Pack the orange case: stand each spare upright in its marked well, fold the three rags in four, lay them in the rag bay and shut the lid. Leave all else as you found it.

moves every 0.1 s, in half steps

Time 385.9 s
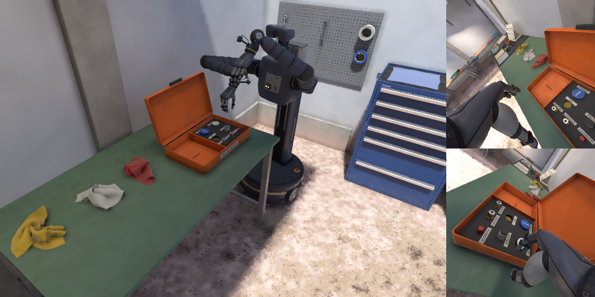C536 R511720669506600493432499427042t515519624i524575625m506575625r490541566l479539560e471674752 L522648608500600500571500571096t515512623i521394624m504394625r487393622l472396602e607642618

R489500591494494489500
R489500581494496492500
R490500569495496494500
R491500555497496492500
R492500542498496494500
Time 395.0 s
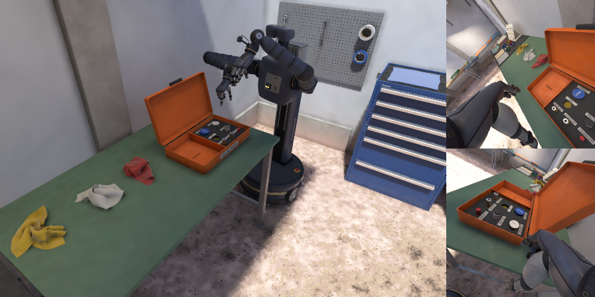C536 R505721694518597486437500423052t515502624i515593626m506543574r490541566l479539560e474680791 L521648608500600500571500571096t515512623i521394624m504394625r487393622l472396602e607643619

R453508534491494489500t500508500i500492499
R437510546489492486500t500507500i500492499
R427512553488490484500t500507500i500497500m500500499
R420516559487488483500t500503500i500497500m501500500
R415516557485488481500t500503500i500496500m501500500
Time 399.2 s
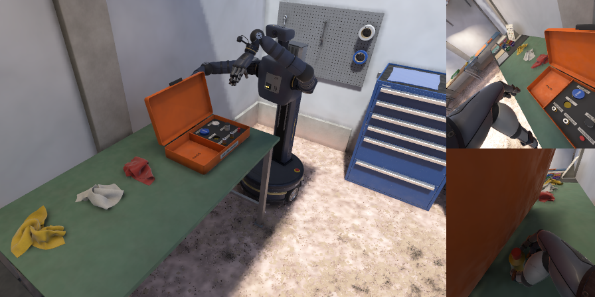C536 R453742661556577471455500411027t515518624i515575625m506543573r490540566l479539560e470693768 L521648609500600500571500571096t515512623i521394624m504394625r487393622l472396602e607643619

Rm500500501
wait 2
Rt500505500i500495500
hold
Rt500505500i500495500
Rt500504500i500495500
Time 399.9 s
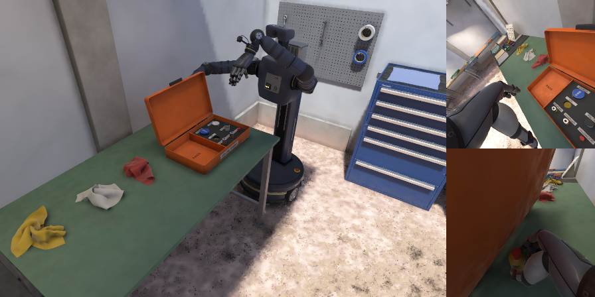C536 R453742661556577471455500411023t515520624i515573625m506543574r490540566l479539560e470693768 L521648609500600500571500571096t515512623i521394624m504394625r487393622l472396602e607643619

Rt500504500
Rt500501500i500499500
Rt501507499i501493499m500500499r500500499l500500499
Rt501513497i501487497m500500497r500500497l501500497
Rt502517496i502483496m500500497
Rt501516496m500500497r500500497l501500497
Rt501517496i502482495m500500497r500500497l501500497
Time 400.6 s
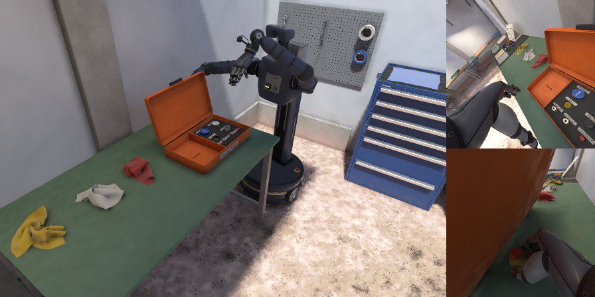C536 R453742661556577471455500411019t515523624i516570625m506543570r490540563l479539556e470693768 L521648609500600500571500571096t515512623i521394624m504394625r487393622l472396602e607643619

Rm500500497r500500497
Rm500500497r500500497l500500498
hold
Rm500500497r500501497l500500498
R497496502
R490490507m500500497l500501498
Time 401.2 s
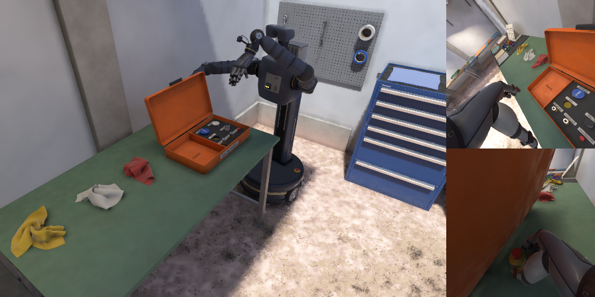C536 R453741662556577471455500411019t515523624i515570625m506544565r490541558l479539553e470693768 L521648608500600500571500571096t515512623i521394624m504394625r487393622l472396602e607643619

R479484516m500501498r499501498
R471480528
R469478544
R472474562m500501499r500502499l500501499e503486543
R489476574e508484562
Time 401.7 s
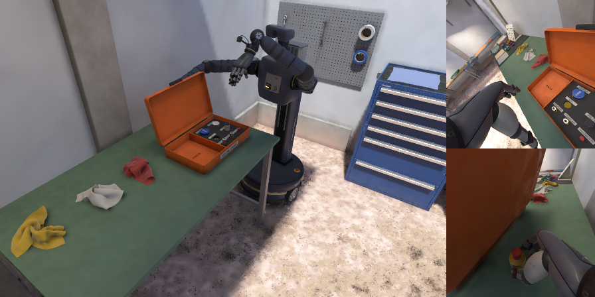C536 R446736673556577471455500411019t515523624i515570625m506545563r490543556l478541551e471691774 L521648608500600500571500571096t515512623i521394624m504394625r487393622l472396602e607642619

R510478578e512482574
R523480573e518484579
R526482566e519490571
R521486554
R516490543
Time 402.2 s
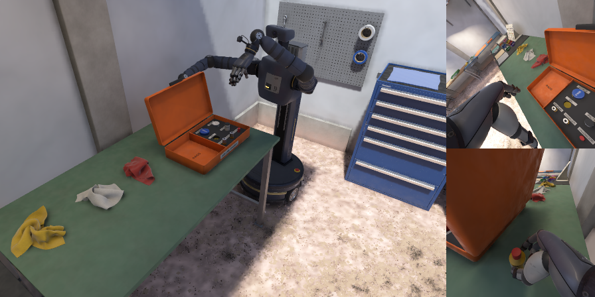C536 R451731690556578471455500411020t515523624i515570625m506545562r490543556l478541551e475688792 L521648609500600500571500571096t515512623i521394624m504394625r487393622l472396602e607643619

R513492533
R508494524
R505496514
hold
hold
hold
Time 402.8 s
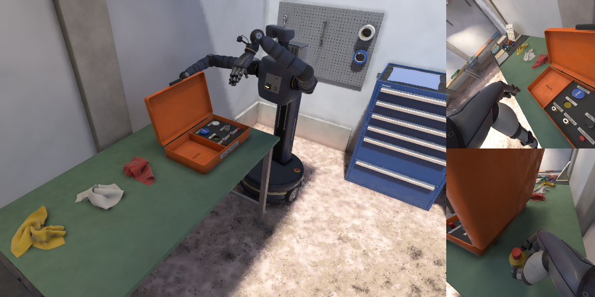C536 R452730695556577471455500411020t515523624i515570625m506545562r490543556l478541551e477688798 L521648609500600500571500571096t515512623i521394624m504394625r487393622l472396602e607643619

hold
R506496508
R516492518
R526484530
R538478539
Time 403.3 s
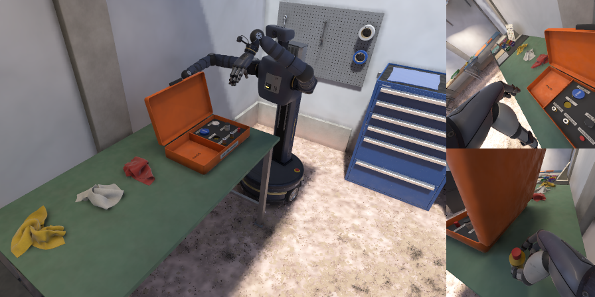C536 R455729698556577471455500411020t515523624i515570625m506545562r490543556l478541551e479687802 L521648608500600500571500571096t515512623i521394624m504394625r487393622l472396602e607643619

R552474551
R566470553
R582470535
R595472512
R599476494
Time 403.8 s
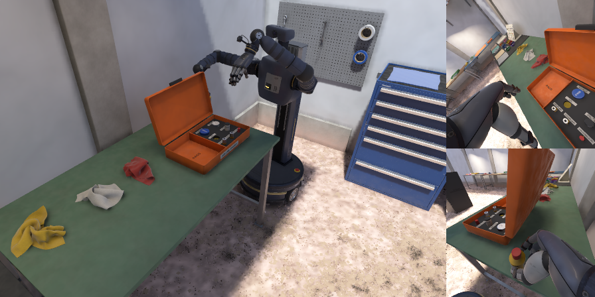C536 R477721708556578471455500411020t515523624i515570625m506545562r490543556l478541551e489686817 L521648609500600500571500571096t515512623i521394624m504394625r487393622l472396602e607643619

R597478478
R591484461500502500500
R587488446
R584492438500504497500e466494456
R584492435500504497500e462492444
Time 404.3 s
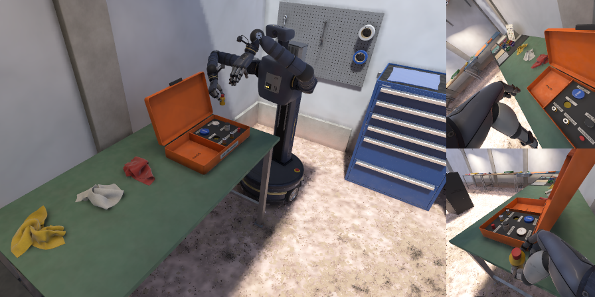C536 R501718695556578470453500412020t515523624i515570625m506545562r490543556l478541551e486685813 L521648609500600500571500571096t515512623i521394624m504394625r487393622l472396602e607642619

R582490437500504500500e460488435
R580492436500504500500
R564492426500512500500
R544492416500520500500
R521492406499528498500
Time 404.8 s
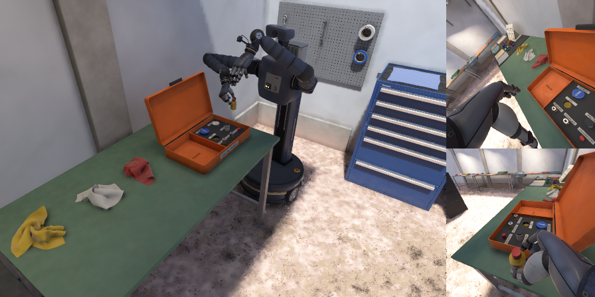C536 R517715675552578465444500417020t515523624i515570625m506545562r490543556l478541551e474683790 L521648609500600500571500571096t515512623i521394624m504394625r487393622l472396602e607642618

R504494401499534498500
R498496398500536500500
R496496400498536501500
R489496410498536501500e503496386
R480498425500538500500e510492404
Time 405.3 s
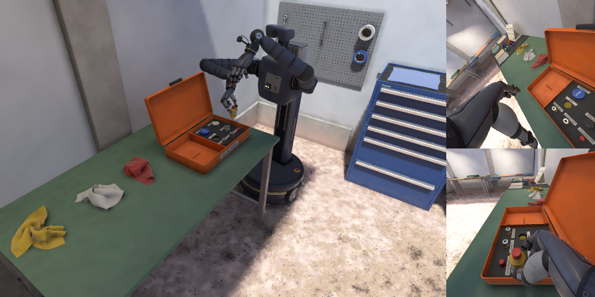C536 R516714649538578450421500439020t515523624i515570625m506545562r490543556l478541551e470682757 L521648608500600500571500571096t515512623i521394624m504394625r487393622l472396602e607642618

R471502442500538500500e511494426
R466504453500538500500
R465504454500538500500
R466504453500538500500
R466504453500536503500
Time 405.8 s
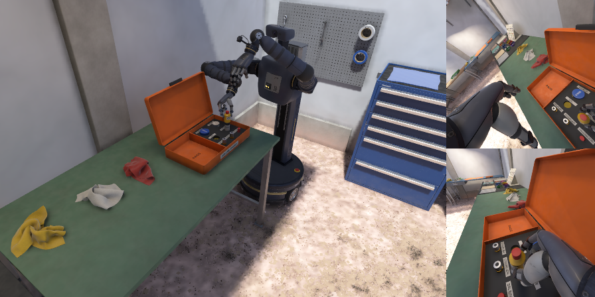C536 R507715636522577441406501466020t515523624i515570625m506545562r490543556l478541551e474682739 L521648609500600500571500571096t515512623i521394624m504394625r487393622l472396602e607642618

R466504453500536503500
R467504454500536500500e525498440
R469506456500534500500e529492440
R468510459500530500500
R470516460500524500500
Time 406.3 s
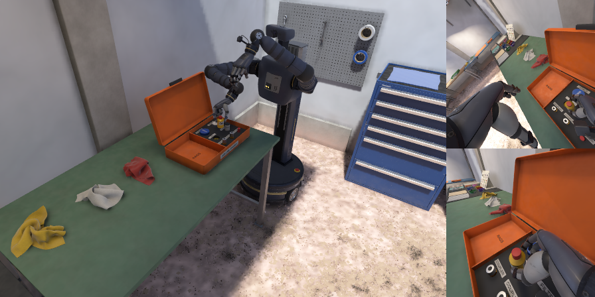C536 R497718623501578437400500499020t515523624i515570625m506545562r490543556l478541551e480682724 L522648608500600500571500571096t515512623i521394624m504394625r487393622l472396602e607642618

R472526466500514500500
R475532474
R483534485
R491534492
R496532498
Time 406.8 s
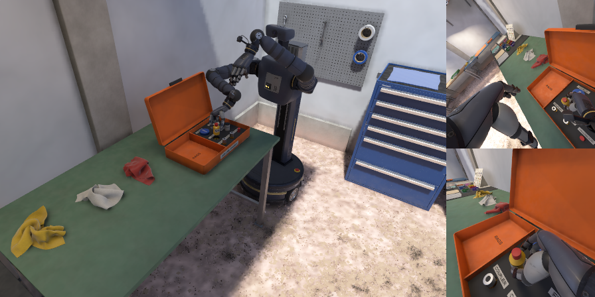C536 R492726618498578437400500503020t515523624i515570625m506545562r490543556l478541551e483687719 L521648609500600500571500571096t515512623i521394624m504394625r487393622l472396602e607642618

R500530500e500508500
R500524500
R500516500
hold
R501504502
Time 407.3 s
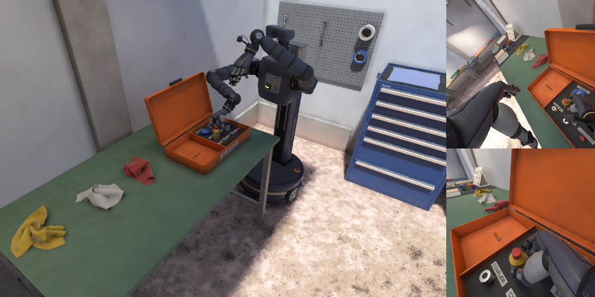C536 R492731618498578437400500503020t515523624i515570625m506545562r490543556l478541551e483689719 L521648609500600500571500571096t515512623i521394624m504394625r487393622l472396602e607643619

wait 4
R498500501
R498502501
R500506500
R501508502
R501510502
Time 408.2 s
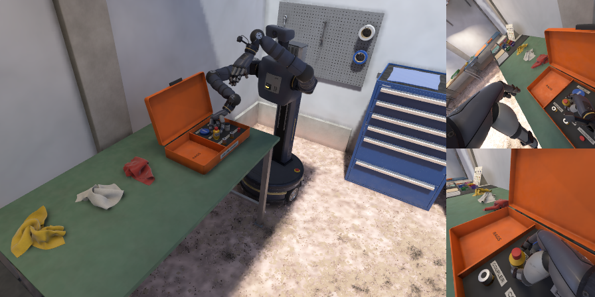C536 R492733618498578437400500503020t515523624i515570625m506545562r490543556l478541551e483690719 L521648608500600500571500571096t515512623i521394624m504394625r487393622l472396602e607643619

R500512500
R500512500
R500512500
R500512500
Rt500517496l500501500
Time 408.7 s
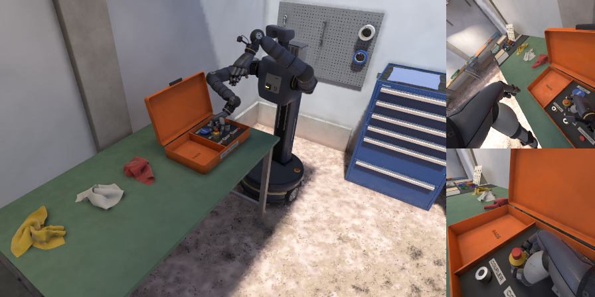C536 R492736618498578437400500503020t515523624i515570625m506545562r490543556l478541551e483692719 L521648608500600500571500571096t515512623i521394624m504394625r487393622l472396602e607643619

hold
hold
Rt501509498i501491498
Rt501500500i500499500
Rt501499500i500501500l500499500
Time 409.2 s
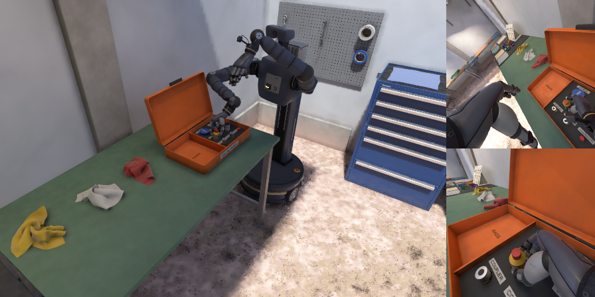C536 R492736618498578437400500503021t514522624i515570625m506545562r490543556l478542550e483692719 L521648608500600500571500571096t515512623i521394624m504394625r487393622l472396602e607643619

Rt500498500i500503500
Rt500497500i500504500
Rt500494500i500506500m500499503r500499502l501500501
Rt501495500m500499506r500496504l501498505
Rr500499505l501499504
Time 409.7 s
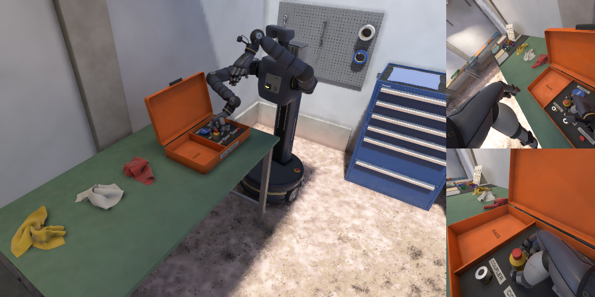C536 R492736618498578437400500503030t514516624i515577625m506544566r490542558l478541552e483692719 L521648608500600500571500571096t515512623i521394624m504394625r487393622l472396602e607643619

Rm500500506r500499503l501498504
Rm500500505r500501504l501499504
Rm500499505l501500504
Rr500500503
Rr500500502
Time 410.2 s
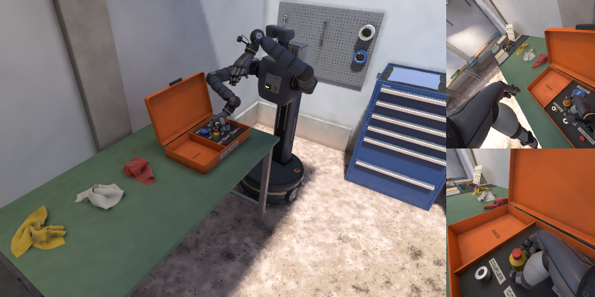C536 R492736618498578437400500503030t515515624i515578625m506543574r490541565l479539559e483692719 L521648608500600500571500571096t515512623i521394624m504394625r487393622l472396602e607643619

Rl500500501
Rr500499501
R501496502r500499501 L502500499
R502486503 L505502496
R504470505 L512502493
R506456508 L517504489
R509442511501498502500e497464502 L522506486
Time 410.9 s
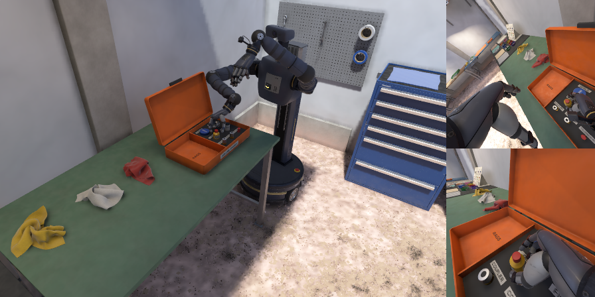C536 R492731619498578437400500503030t515515624i515578625m506543574r490540566l479539560e483690720 L524649607500600500571500571096t515512623i521394624m504394625r487393622l472396602e609644617

R511430514506494501500e496452505 L525508483
R515428519511488501500e493450513 L531508481
R515438523520482503500 L536510478
R517446525522478503500 L540512474
R518450524522476503500 L544514469
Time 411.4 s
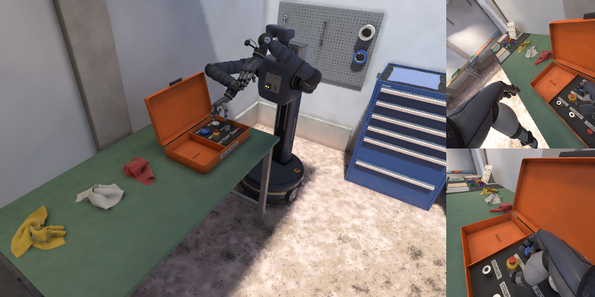C536 R496715624503584445400499493030t515515624i515578625m506543574r490540566l479539560e481678723 L531651602500600500571500571096t515512623i521394624m504394625r487393622l472396602e617647613

R517450522522474503500 L546520467
R515450523525474503500 L544528471
R512452526524476505500e501456514 L534540479
R506454528520476507500 L521548489
R500456530520474510500 L514554495
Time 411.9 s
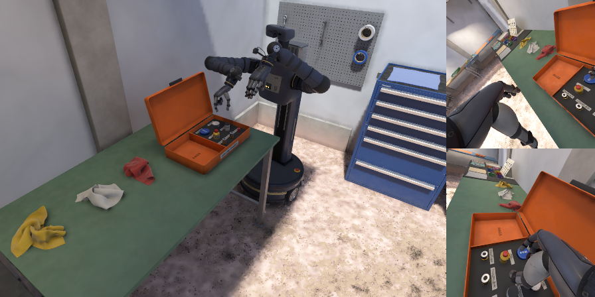C536 R500701632510594467405498468030t515515624i515578625m506543574r490540566l479539560e481667727 L542660595500600500571500571096t515512623i521394624m504394625r487393622l472396602e628654608

R497458532519474511500 L510552497
R494458532517474509500 L509548498e527522492
R497458532517472509500 L509544498e524518495
R499458531517474509500 L508540497
R499462528517476509500 L508536497
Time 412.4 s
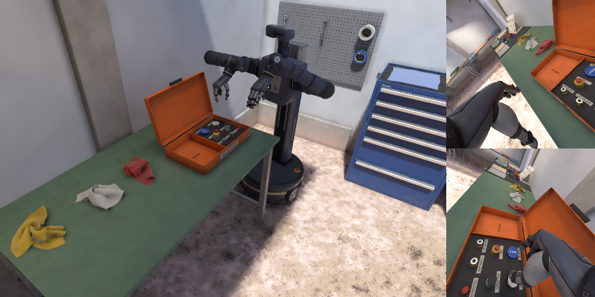C536 R499690641506599485417497445030t515515624i515578625m506543574r490540566l479539560e480660733 L544673594500600500571500571096t515512623i521394624m504394625r487393622l472396602e634660606

R498468524516478508500 L506532498
R497472522513482507500 L506528498
R497474520510486507500 L504522499
R499478516509488505500 L503518500
R499484511507490502500 L502514499
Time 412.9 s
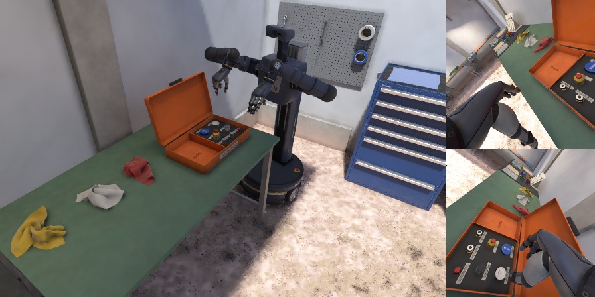C536 R499683647501600498427499432030t515515624i515578625m506543574r490540566l479539560e481656735 L546680594500600500571500571096t515512623i521394624m504394625r487393622l472396602e637664605

R500492507504494502500 L502510499
R499494506502496503500 L503506500
R501498502501498502500 L501502502
hold
R500500500
hold
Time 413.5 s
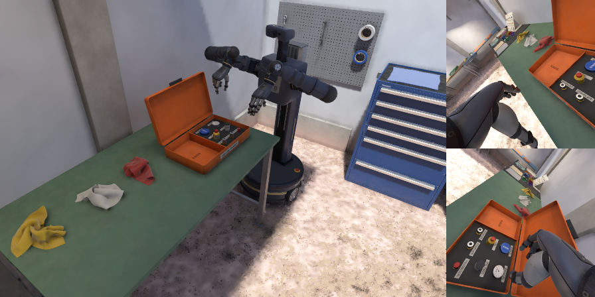C536 R498682648499600500429500429030t515515624i515578625m506543574r490540566l479539560e481655736 L546681594500600500571500571096t515512623i521394624m504394625r487393622l472396602e637665605

hold
hold
B499500504
B498500510
B496500518
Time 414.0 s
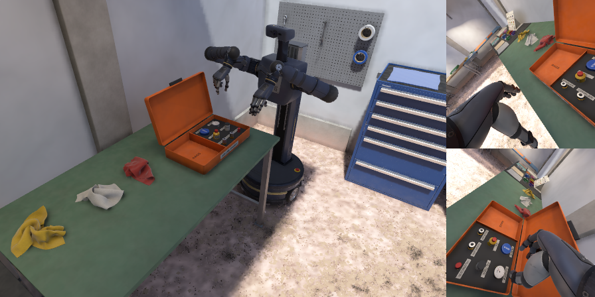C536 R500682647500600500430500428030t515515624i515578625m506543574r490540566l479539560e481655735 L549681593500600500569500572096t515512623i521394624m504394625r487393622l472396602e639665605

B495500525
R504500499 L504500499 B494500533
B492500540
R502500499 B490500546
L503498500 B489499552
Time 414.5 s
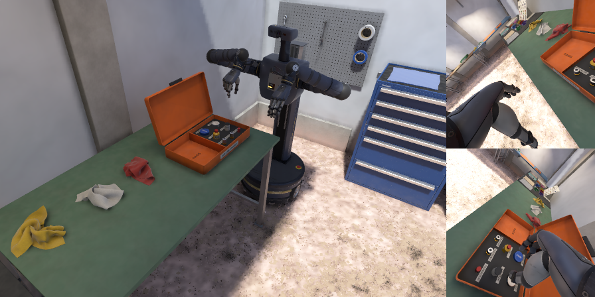C536 R517682636500600500441500419030t515515624i515578625m506543574r490540566l479539560e485655722 L572682590500600500559500581096t515512623i521394624m504394625r487393622l472396602e658665614

R503498500 B489499558
B487499563
B486499567
L501500502 B485499572
L502498503 B485499575
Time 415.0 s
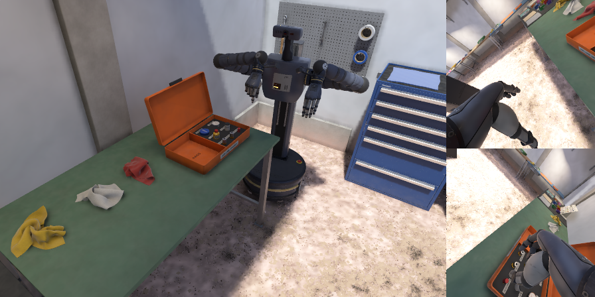C536 R549682623500600500463500407030t515515624i515578625m506543574r490540566l479539560e497655699 L615681592500600500537500593096t515512623i521394624m504394625r487393622l472396602e691665636

B484499579
B483499581
B483499584
R501498502 B483499585
B482498586
